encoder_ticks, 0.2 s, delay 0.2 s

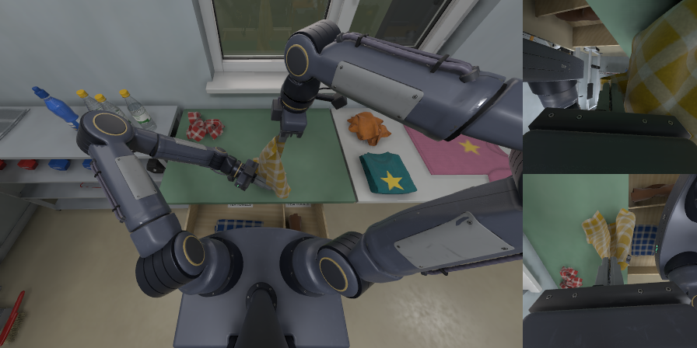R joints -24 10 16 97 -18 78 -47, 365 -58 1117, 11 10 -99, -99 0 -11, 2. L joints 23 58 29 112 29 45 -134, 333 -28 869, -35 -87 -34, 93 -37 0, 2. Torso joints 484. Base. Head 0 60. Camera 39 0 1481, 50 0 -87, 0 -100 0
1775,2159,2229,3156,1844,2938,1512,2,2313,2705,2380,3326,2378,2556,518,2,484,0,0,2048,2048,2733

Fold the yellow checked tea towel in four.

1778,2159,2228,3150,1845,2943,1500,0,2322,2666,2379,3350,2381,2548,529,0,484,0,0,2048,2048,2733
